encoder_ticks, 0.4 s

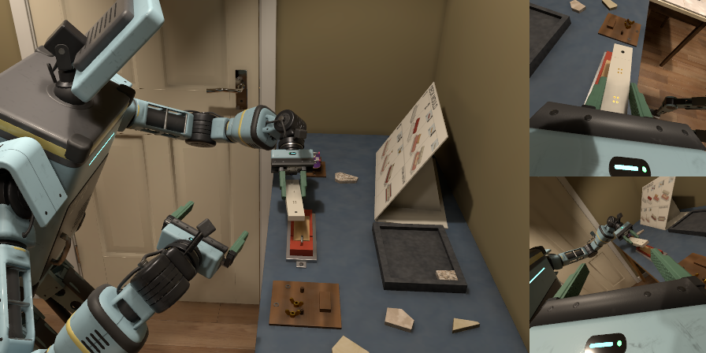R joints 43 49 3 119 -59 61 -25, 455 -222 1088, 27 96 -7, 90 -28 -34, 110. L joints 82 35 -43 82 -79 74 -54, 598 134 950, 8 -82 -57, -99 -10 0, 39. Torso joints 405. Base. Camera 613 -1084 1662, -7 88 -48, 100 8 0
2536,2607,2082,3402,1382,2744,1759,110,2977,2450,1562,2978,1154,2890,1432,39,405,0,0,2048

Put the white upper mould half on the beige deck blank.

2535,2607,2082,3402,1382,2744,1758,110,2979,2435,1556,2961,1176,2927,1384,34,405,0,0,2048
